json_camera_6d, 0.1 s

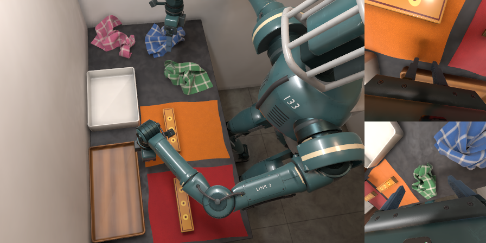R -42 -330 1141, -9 63 77, 17 -75 63, 110. L -135 122 1071, -14 43 89, 17 90 -41, 33. Camera 1063, 6 -42 -91
{"right": {"position": [-0.042, -0.330, 1.141], "rotation": [-0.982, -0.186, 0.038, 0.168, -0.755, 0.634], "gripper": 0.110}, "left": {"position": [-0.135, 0.122, 1.071], "rotation": [0.977, -0.093, 0.193, 0.166, 0.898, -0.408], "gripper": 0.033}}

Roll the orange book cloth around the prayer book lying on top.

{"right": {"position": [-0.065, -0.286, 1.156], "rotation": [-0.985, -0.158, 0.075, 0.168, -0.734, 0.658], "gripper": 0.110}, "left": {"position": [-0.134, 0.123, 1.073], "rotation": [0.977, -0.093, 0.192, 0.166, 0.897, -0.409], "gripper": 0.033}}
